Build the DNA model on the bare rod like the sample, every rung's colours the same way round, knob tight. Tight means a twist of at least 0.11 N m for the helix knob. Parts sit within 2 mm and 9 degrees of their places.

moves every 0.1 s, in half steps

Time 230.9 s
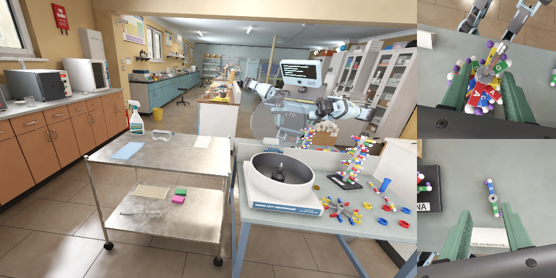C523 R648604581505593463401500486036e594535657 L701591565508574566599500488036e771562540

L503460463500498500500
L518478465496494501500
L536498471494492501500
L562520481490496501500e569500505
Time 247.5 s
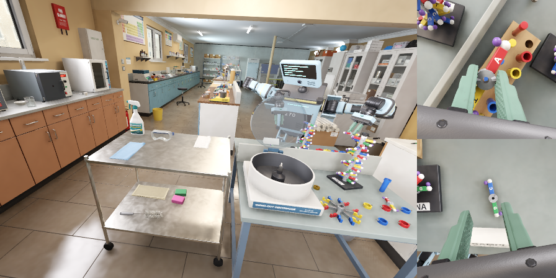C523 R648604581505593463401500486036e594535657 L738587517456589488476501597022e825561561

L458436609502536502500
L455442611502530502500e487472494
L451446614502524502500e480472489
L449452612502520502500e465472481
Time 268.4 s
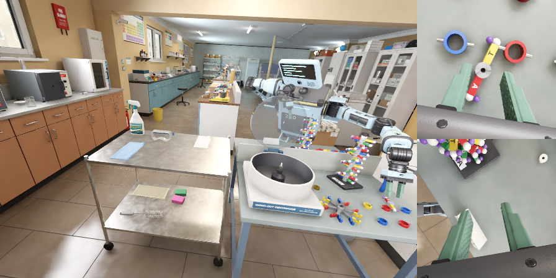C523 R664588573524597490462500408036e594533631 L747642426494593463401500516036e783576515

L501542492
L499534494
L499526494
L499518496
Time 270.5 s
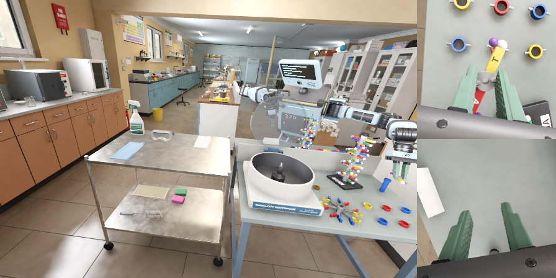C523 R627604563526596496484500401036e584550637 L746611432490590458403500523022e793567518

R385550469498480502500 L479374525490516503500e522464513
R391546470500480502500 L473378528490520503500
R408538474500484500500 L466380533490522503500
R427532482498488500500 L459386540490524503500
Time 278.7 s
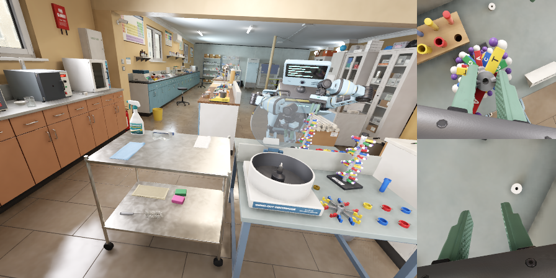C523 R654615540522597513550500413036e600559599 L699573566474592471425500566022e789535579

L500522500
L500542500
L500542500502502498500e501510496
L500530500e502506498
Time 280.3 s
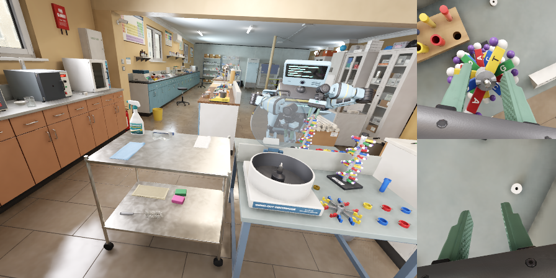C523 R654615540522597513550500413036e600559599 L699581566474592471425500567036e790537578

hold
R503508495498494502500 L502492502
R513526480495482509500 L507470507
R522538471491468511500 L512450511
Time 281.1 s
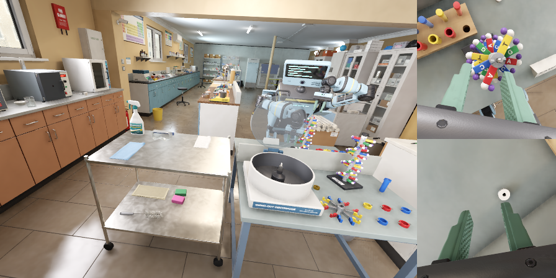C523 R658624534508599512583500444036e611563592 L707568567477593473425500567036e795533581

R515534474485446506500 L595478471515496488500e557504520
R518546469483454508500 L607488457515494488500
R517552474485472506500 L605500443509492491500
R512544482488486504500 L598514432505490495500
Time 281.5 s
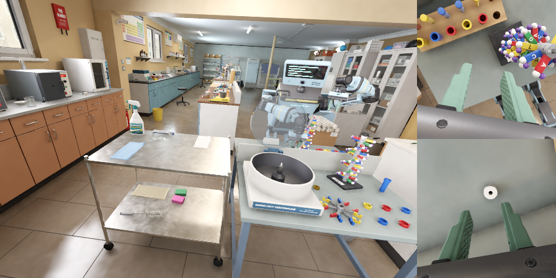C523 R662633529501600502597500474036e617567590 L728565559484597481423500563036e808536586

R503524492 L593524425
R502506498 L587526428498498500500
L580526433496500501500e545526520
L567522442496502501500e532520516
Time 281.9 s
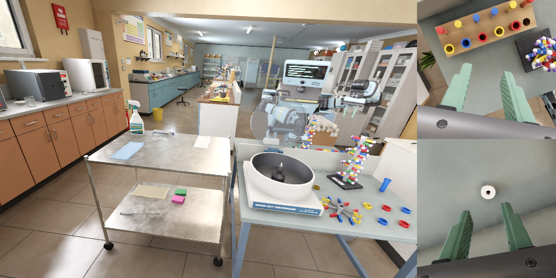C523 R663636527500600500597500476036e617568589 L749571543485597481421500562036e819544589

L551516457
L534512471498502500500
L516506486
hold
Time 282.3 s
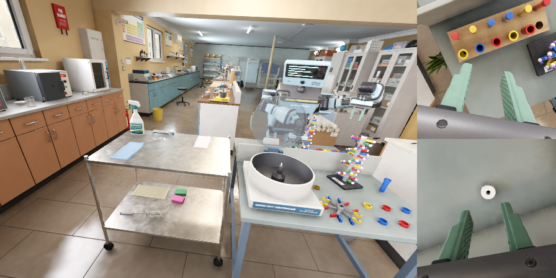C523 R662636527500600500597500476036e617568589 L755573537484597480422500563036e822547591

hold
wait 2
R502512500500490500500
R502524500500478500500
R504536501500474500500
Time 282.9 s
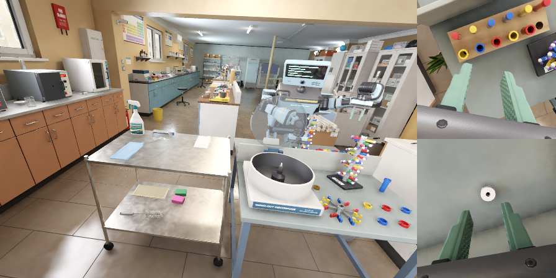C523 R663638528500600500599500484036e618570589 L755573537484597480422501563036e822547591

R504542501500476500500e506514499
R502546502500482500500
R500544498498490500500
R500542500
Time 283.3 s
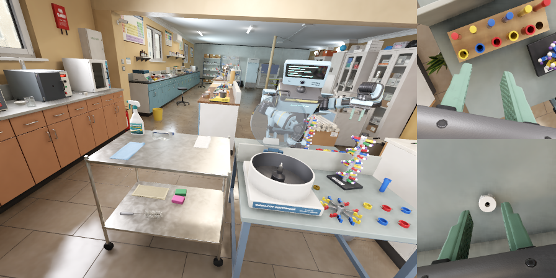C523 R663646528500600500600500497036e619574589 L755573537484597480422501563036e822547591

R500536500500498500500
R500528500
R500522500
R500512500
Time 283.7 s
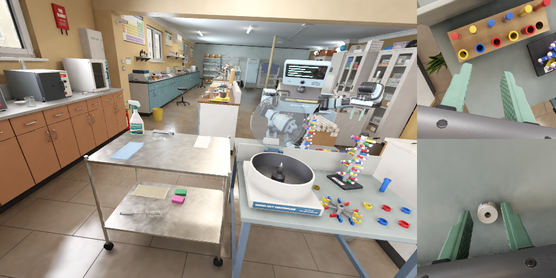C523 R663653528500600500600500498036e620577589 L755573537484597480422501563036e822547591

R500508500
hold
hold
hold
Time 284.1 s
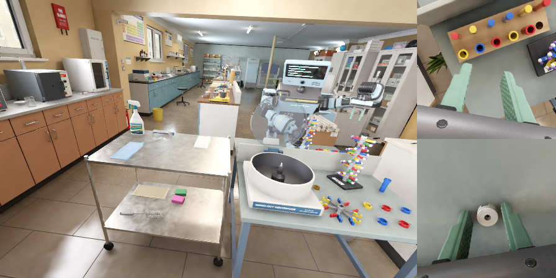C523 R663655528500600500600500498036e620578589 L755573537484597480422501563036e822547591

R500500500500500500464
hold
hold
hold
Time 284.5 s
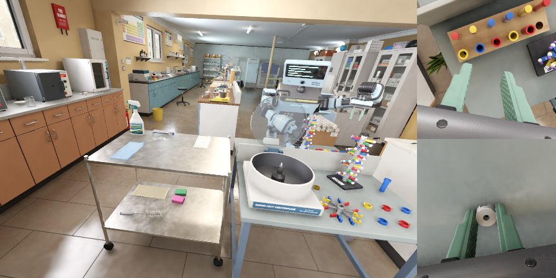C523 R663655528500600500600500498023e620578589 L755573537484597480422500563036e822547591

R500482500
R500452500
R501424508502508500500
R505410522504522499500
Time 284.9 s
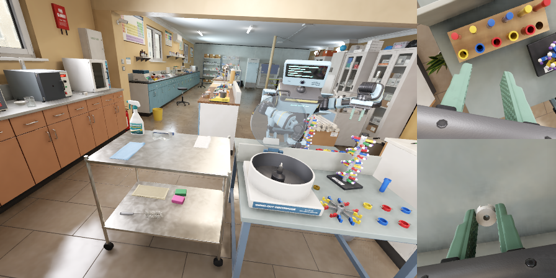C523 R664643529500600501600500494023e618573589 L755573537484597480422500563036e822547591

R509398537508538499500
R511390551510550497500
R514388559510558497500e468436518
R517388562510564497500e471434524
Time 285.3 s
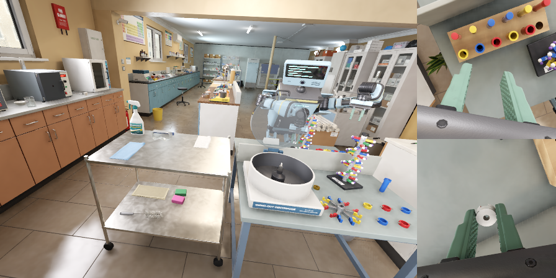C523 R666620540503600505590500457023e612561592 L755573537484597480422500563036e822547591

R520392562508566497500e475436524
R522400562505564495500
R524408561506566497500
R526412559504566499500
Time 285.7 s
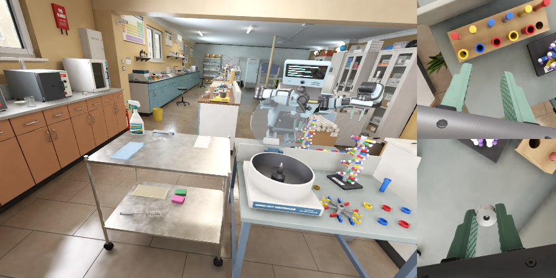C523 R670599552508600506559500419023e606548598 L755573537484597480422500563036e822547591

R530418558500564502500
R534424558499564504500e503436526
R538430557499564506500e513434524
R542436557501564508500e527434521
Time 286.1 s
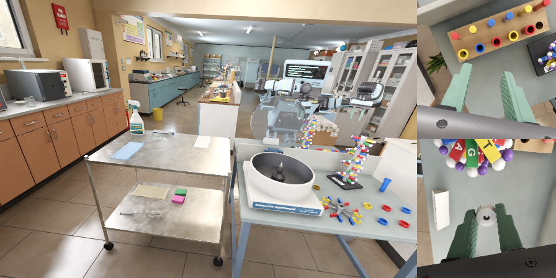C523 R678583565505600500516500401023e607535603 L755573537484597480422500563036e822547591

R552442558501564510500e542446508
R564444558502564512500e558456498
R577452550503556510500e569470489
R586458537503542504500e574480482
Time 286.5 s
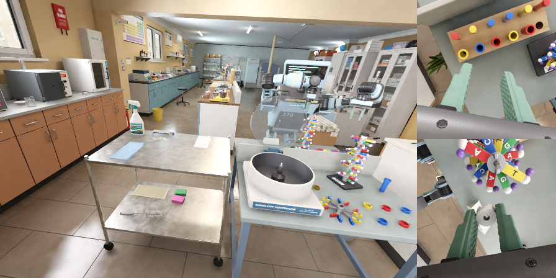C523 R692572576498600500473500404023e619525603 L755573538484597480422501563036e822547591

R579474516500526500500
R564490495499512496500
R539502489
R517502492
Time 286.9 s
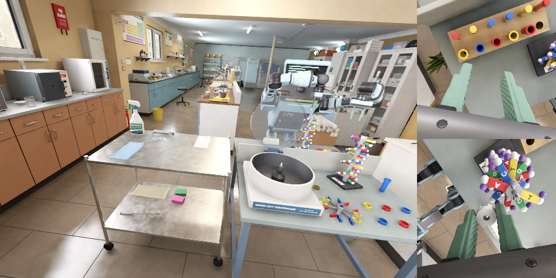C523 R704569576500600500465500406023e630523600 L755573537484597480422500563036e822547591

hold
hold
hold
R494500485
R488500469500498500500
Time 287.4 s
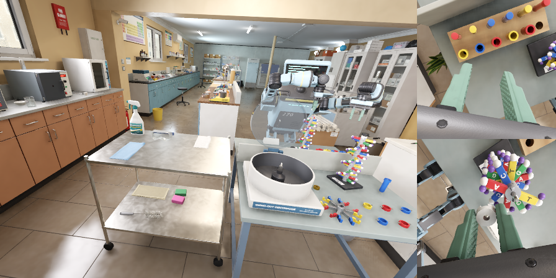C523 R704569575500600500465500406023e631523600 L755573538484597480422501563036e822547591

R483504462
R483508464
R488510471498498500500
R493512481
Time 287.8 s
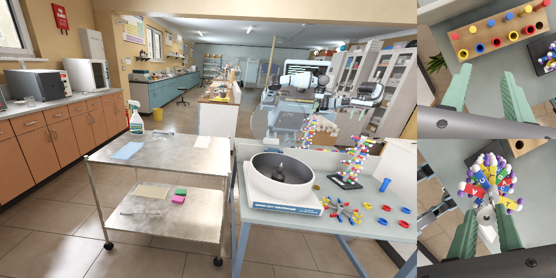C523 R701571568500600500466500406023e630526599 L755573537484597480422501563036e822547591

R497512490
R497512496
R500512500
R500512500
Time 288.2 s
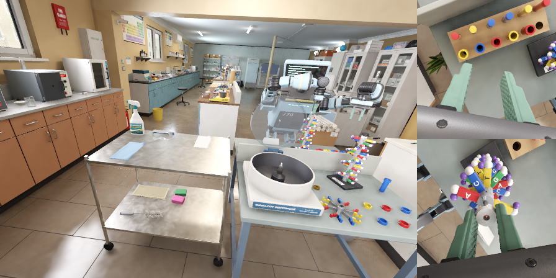C523 R700573566500600500467500406023e629528598 L755573537484597480422501563036e822547591

R500514500
R500514500
R500510500
hold
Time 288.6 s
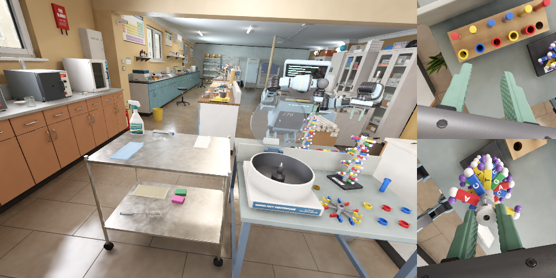C523 R700576566500600499467500406023e629529597 L755573537484597480422500563036e822547591

hold
hold
R500514500
R500526500502500500500
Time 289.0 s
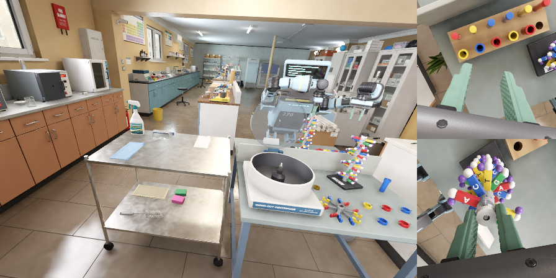C523 R700578566500600500467500406023e629529597 L755573538484597480422501563036e822547591

R500524500
R502514500
hold
R500502500
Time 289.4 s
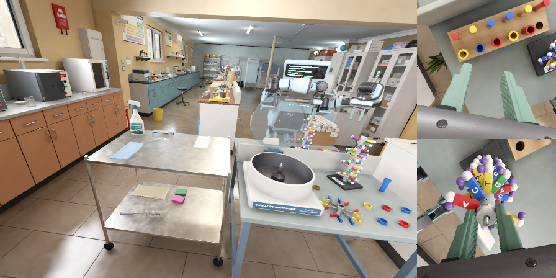C523 R700581566500600500467500406023e629531596 L755573537484597480422501563036e822547591

hold
hold
R500504500
hold
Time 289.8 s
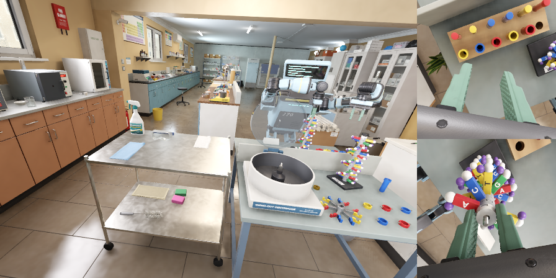C523 R700581566500600500467500406023e628531596 L755573538484597480422501563036e822547591

R500506500
hold
hold
R500500500
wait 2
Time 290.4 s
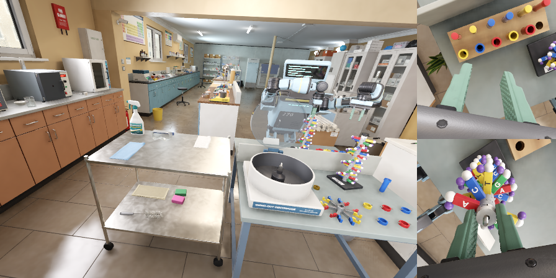C523 R700581566500600500467500406023e628531596 L755573537484597480422500563036e822547591

hold
R500500500500500500513
hold
hold
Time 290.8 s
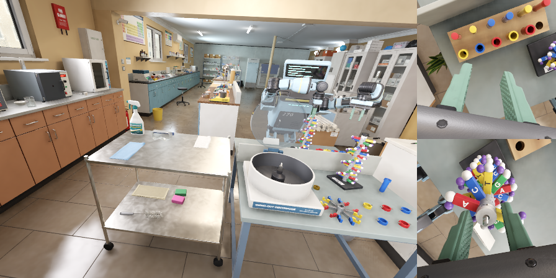C523 R700581566500600500467500406036e628531596 L755573537484597480422500563036e822547591

hold
R500490500500500500508
R500468500
R498446502
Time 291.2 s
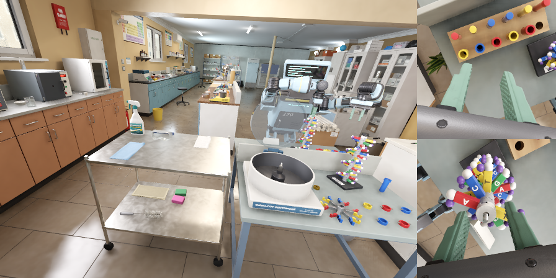C523 R700579566500600500467500406044e629530597 L755573537484597480422501563036e822547591

R494440503
R480448505
R461466507500502500500
R435488511500504502500
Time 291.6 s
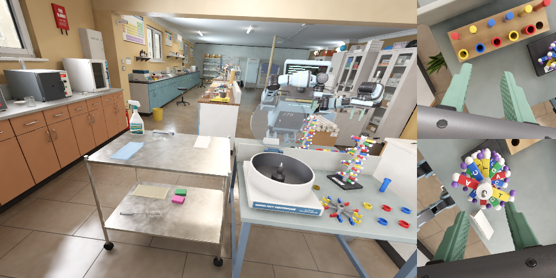C523 R696567567500600500466500406044e626526600 L755573537484597480422500563036e822547591

R411514512501504504500e425506524
R393534513503502506500e411516528
R387546513503500506500
R387556513503500506500
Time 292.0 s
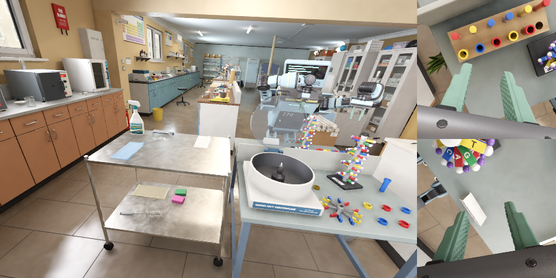C523 R677571570497600501464500407044e608529605 L755573537484597480422500563036e822546591

R391564513
R393566513500498502500e415546544
R396566510e420544551
R399570512500496502500e426548552
